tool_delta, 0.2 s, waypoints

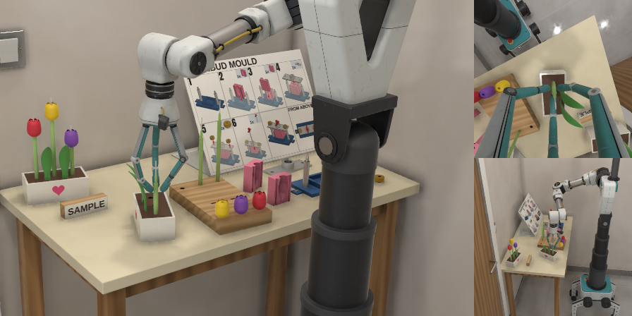R -148 667 1571, -2 100 -1, -95 -2 32, 16, tips 0 -13 199, 13 8 199, -13 8 199. Camera 785, 1 36 93, 100 -4 0

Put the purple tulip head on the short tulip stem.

R496495458501499497525t500486500i511506500m489506500
